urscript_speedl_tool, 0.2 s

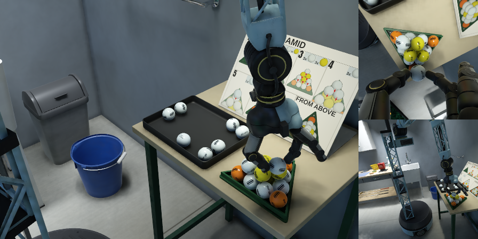R 216 605 711, 19 98 3, 96 -19 23, 36, tips 0 -31 176, 30 106 172, 0 28 178, -30 98 175. Camera 736, -2 56 83, 100 3 0

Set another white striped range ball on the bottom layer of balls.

speedl(in_tool([-0.017, 0.001, 0.002, 0.00, 0.01, 0.01]), a=5)
rq_move(220)
set_thumb([0.000, 0.000, 0.000])
set_index([0.000, 0.000, 0.000])
set_middle([0.000, 0.000, 0.000])
set_ring([0.000, 0.000, 0.000])
